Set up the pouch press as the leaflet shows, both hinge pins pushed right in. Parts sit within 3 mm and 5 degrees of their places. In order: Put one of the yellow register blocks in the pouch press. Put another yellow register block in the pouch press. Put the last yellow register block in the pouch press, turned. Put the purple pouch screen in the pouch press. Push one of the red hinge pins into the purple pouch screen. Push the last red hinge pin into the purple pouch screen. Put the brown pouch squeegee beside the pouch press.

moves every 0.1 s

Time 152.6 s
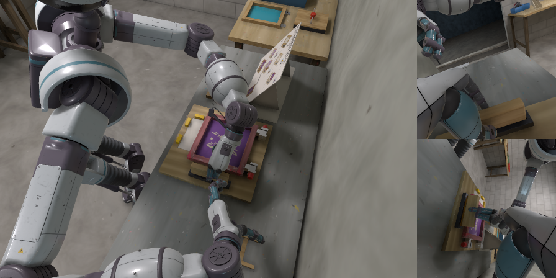C555 R523693322565563543445500583119t521463638i530651638m506652639e396666267 L501725371477597500524506597021t521471653i522415655m509444583e487674502

Lt500498500m500501507
Li500501500m500501506
L500494500m500501505e502493500
L500483500m500500503e504487501
L500473500
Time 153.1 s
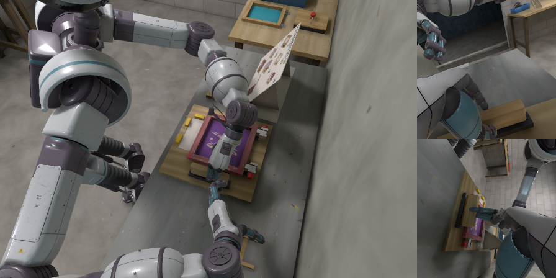C555 R523693322565563543445500583119t521463638i530651638m506652639e396666267 L502722371477597500524506597018t521469653i522415654m509446592e488672502

L499470500
L500466500500500499500
L500462500e505478501
L499461500e506472502
L499466500e507464502
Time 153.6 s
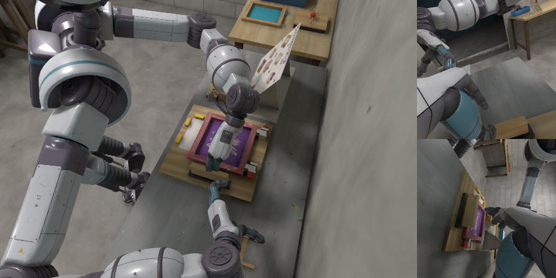C555 R523693322565563543445500583119t521463638i530651638m506652639e396666267 L501704371478598500524505597018t521469653i523415654m509446592e490662503

L500475500e506469502
R500500500 L501485500e503481501
L500494500
hold
hold
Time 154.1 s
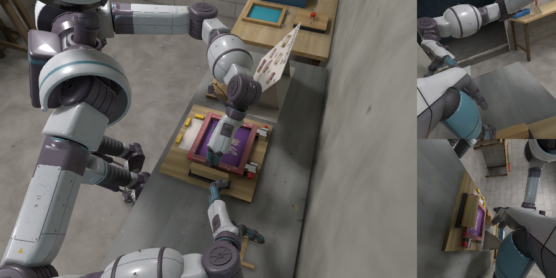C555 R523694322565563543445500583119t521463638i530651638m506652639e396666267 L501697371478598500524505597018t521469653i523415654m509446592e492653504

hold
hold
hold
hold
hold
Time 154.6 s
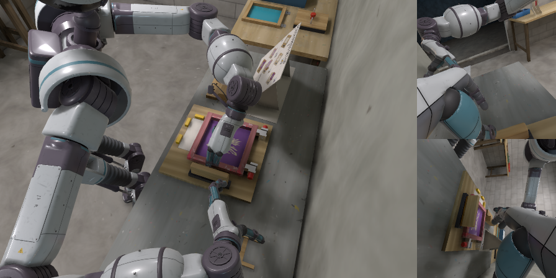C555 R523693322565563543445500583119t521463638i530651638m506652639e396666267 L501697371478598500524505597018t521469653i523415654m509446592e492653504

hold
hold
hold
hold
hold
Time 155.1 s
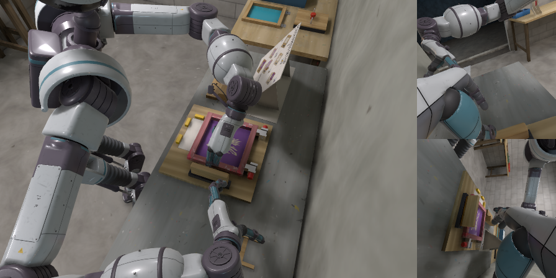C555 R523693322565563543445500583119t521463638i530651638m506652639e396666267 L501697371478598500524505597018t521469653i523415654m509446592e492653504

done
